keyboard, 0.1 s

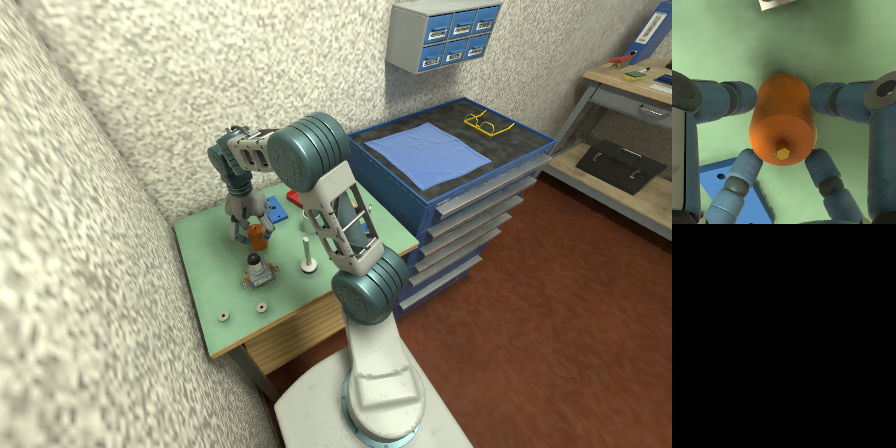R -242 616 528, 0 100 0, -86 0 51, 58, tips 0 -39 157, 38 0 157, 0 38 157, -38 0 157. Base. Camera 1533, 0 74 67, 100 0 0

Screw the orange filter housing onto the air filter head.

> f6 x4 thumb 0 -6 2 index 11 0 3 middle 0 12 3 ring -12 0 3
